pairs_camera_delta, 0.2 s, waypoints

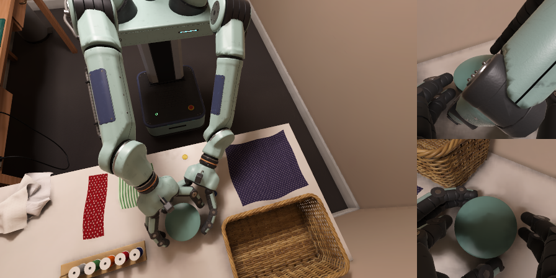R -83 248 578, 38 74 55, -74 60 -31, 121, tips 0 -73 177, 15 71 178, -15 71 178. L -72 250 607, -38 92 -4, -92 -38 10, 117, tips 0 71 176, 15 -69 178, -15 -69 178. Camera 691, 7 -39 -92

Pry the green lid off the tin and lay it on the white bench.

R: position x=+0 y=+0 z=+0 grip=-11 thumb thumb_x=+0 thumb_y=+8 thumb_z=+0 index index_x=+0 index_y=-5 index_z=+0 middle middle_x=+0 middle_y=-5 middle_z=+0 | L: position x=+0 y=+0 z=+0 grip=-13 thumb thumb_x=+0 thumb_y=-9 thumb_z=+0 index index_x=+0 index_y=+6 index_z=+0 middle middle_x=+0 middle_y=+6 middle_z=+0
